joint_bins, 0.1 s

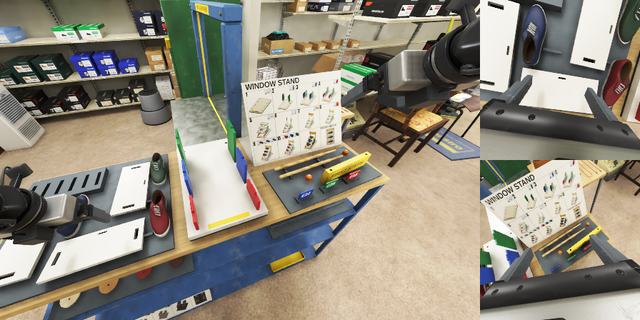R joints 122 72 -100 125 -105 75 56, 467 -279 1181, 68 1 -73, 1 -100 0, 110. L joints 106 104 -120 138 -117 73 57, 302 378 954, 28 8 -96, 30 -95 1, 103. Torso joints 461. Base. Camera 122 1 1338, 72 0 -69, 1 -100 0

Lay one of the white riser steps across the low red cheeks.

128 128 128 128 128 128 128 255 127 146 134 118 130 119 101 238 128 128 128 128
